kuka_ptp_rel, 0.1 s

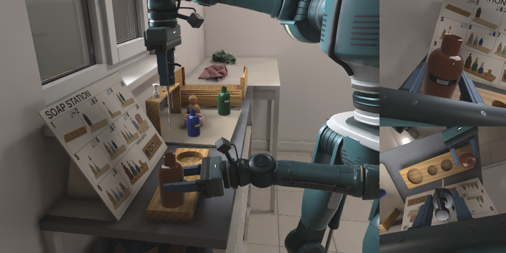R joints 106 27 -99 80 -76 91 -92, 525 -130 1141, 0 0 -100, 59 81 0, 35. L joints 15 6 -42 82 128 16 68, 560 -32 923, 90 -42 -12, -43 -90 1, 58. Torso joints 492. Base. Camera 749 650 1315, -31 -88 -35, -94 35 -5

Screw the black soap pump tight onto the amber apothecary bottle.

R: PTP_REL {A1 -0.70, A2 -4.87, A3 0.36, A4 -5.29, A5 0.03, A6 0.23, A7 -0.32}
R: GRIP(25.5)
L: GRIP(48.6)
